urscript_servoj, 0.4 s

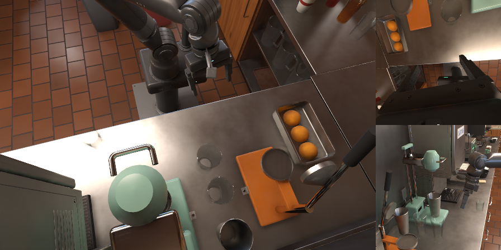R joints -88 -32 -51 103 -25 80 -148, 446 68 1244, 24 17 -96, 12 -98 -15, 101. Camera 769 -119 1808, -35 14 -93, 27 96 4
servoj([-1.5404, -0.5532, -0.8933, 1.7988, -0.4379, 1.4000, -2.5750])
rq_move(22)

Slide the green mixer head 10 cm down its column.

servoj([-1.4595, -0.5205, -0.9134, 1.6873, -0.4037, 1.4135, -2.4409])
rq_move(82)
